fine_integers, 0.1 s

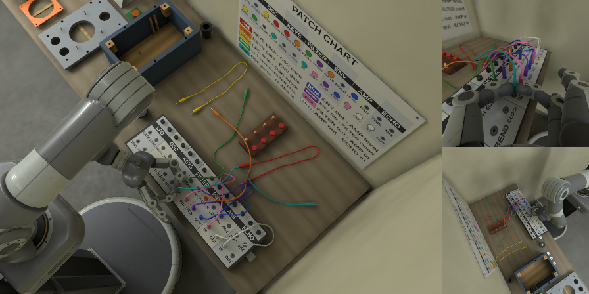R 388 -158 81, 28 -89 -36, -96 -29 -1, 3, tips 0 -15 159, 30 94 177, 0 11 161, -30 93 177. Base. Camera 311 -425 1184, 23 22 -95, 66 -75 -2
38845,-15787,8081,17284,-12903,11923,289,0,-1536,15853,3034,9378,17679,0,1083,16101,-3034,9303,17688,0,0,0

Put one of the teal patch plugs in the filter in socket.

38859,-15754,7829,17306,-12914,11930,53,0,-534,15206,3034,9331,17688,0,-666,15001,-3034,9453,17588,-1,0,-3
